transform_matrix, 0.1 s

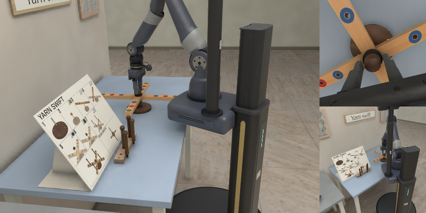R 437 35 109, 0 0 -100, -26 97 0, 42. Base. Camera -588 1196 670, 56 -73 -39, -80 -59 -4
matrix: -0.966 -0.260 0.003 0.437 -0.260 0.966 0.002 0.035 -0.003 0.001 -1.000 0.109; gripper: 0.042
base: 0.000 0.000 0.000

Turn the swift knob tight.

matrix: -0.741 -0.672 0.001 0.437 -0.672 0.741 0.003 0.035 -0.002 0.002 -1.000 0.109
